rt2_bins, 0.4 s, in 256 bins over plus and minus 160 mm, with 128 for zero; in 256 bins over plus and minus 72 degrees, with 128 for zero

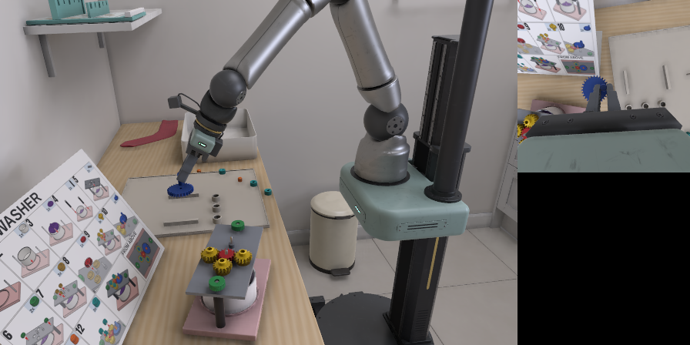R 580 161 989, 51 -1 -86, -3 -100 0, 11. Base. Camera 489 995 1372, -9 -90 -42, -99 11 -3

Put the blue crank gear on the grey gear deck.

0 84 190 143 128 128 122 255 128 128 128
